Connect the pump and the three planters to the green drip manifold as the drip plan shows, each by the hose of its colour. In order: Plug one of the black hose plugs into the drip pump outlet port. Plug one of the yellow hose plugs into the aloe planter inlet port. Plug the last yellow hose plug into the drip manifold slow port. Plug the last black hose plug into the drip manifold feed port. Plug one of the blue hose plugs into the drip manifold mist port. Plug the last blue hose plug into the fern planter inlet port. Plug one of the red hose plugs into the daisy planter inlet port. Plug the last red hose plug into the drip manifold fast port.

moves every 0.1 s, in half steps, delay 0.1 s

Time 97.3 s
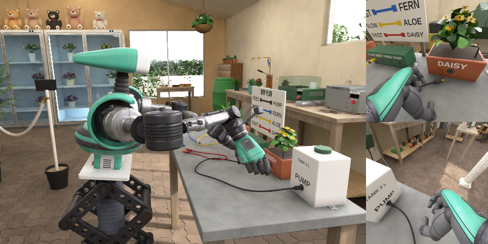C511 R564584457537589526523518404013t517527607i517567608m506543575r490540566l479539560e485532404 L572604532536587466428503431026t516484608i517430608m506456574r490460566l478461560e491552602

Lt501492499i500501500
Lt500498498i501506498m500500499r500500499l501500499
Lt500504500i500502500m500501500r499500500
Lt500499500
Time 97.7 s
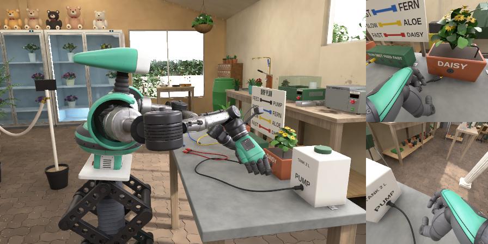C511 R564584456537589526523518404013t517527607i517567608m506543575r490540566l479539560e485532404 L572604532536587466428503431016t517477606i518435607m506456574r490460566l479461559e491552602

hold
Lt501496500
Lt501494498i501506497m500499499r501500499
Lt500499500i500499500m500499500r501500500
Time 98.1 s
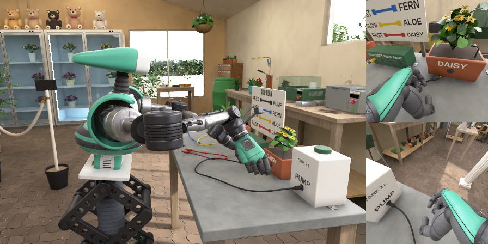C511 R564584456537589526523518404013t517527607i517567608m506543575r490540566l479539560e485532404 L572604532536587466428503431013t517474606i517434607m506457574r490460566l479461559e491552602

hold
Ll500500501
hold
hold
